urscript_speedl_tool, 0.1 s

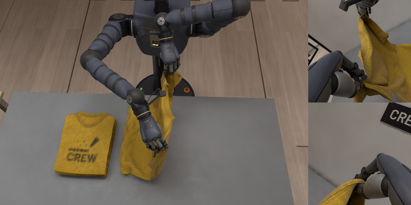R 1 992 344, 39 83 -40, 17 -50 -85, 0, tips 16 39 125, 23 50 125, 8 49 126, -12 47 122, -28 49 109. L 21 991 701, 3 98 -20, -23 20 95, 0, tips 12 -44 122, 24 -52 126, 4 -56 125, -12 -49 122, -28 -50 109. Base. Camera 2179, -3 88 48, 100 4 0

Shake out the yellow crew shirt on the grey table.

speedl(in_tool([0.080, -0.023, 0.148, 0.08, 0.03, -0.09]), a=5) # right
rq_move(255) # right
set_thumb([0.000, 0.000, 0.000]) # right
set_index([0.000, 0.000, 0.000]) # right
set_middle([0.000, 0.000, 0.000]) # right
set_ring([0.000, 0.000, 0.000]) # right
set_little([0.000, 0.000, 0.000]) # right
speedl(in_tool([-0.114, -0.020, 0.121, -0.09, -0.13, -0.46]), a=5) # left
rq_move(255) # left
set_thumb([0.000, 0.000, 0.000]) # left
set_index([0.000, 0.000, 0.000]) # left
set_middle([0.000, 0.000, 0.000]) # left
set_ring([0.000, 0.000, 0.000]) # left
set_little([0.000, 0.000, 0.000]) # left
set_base([0.000, 0.000, 0.00])
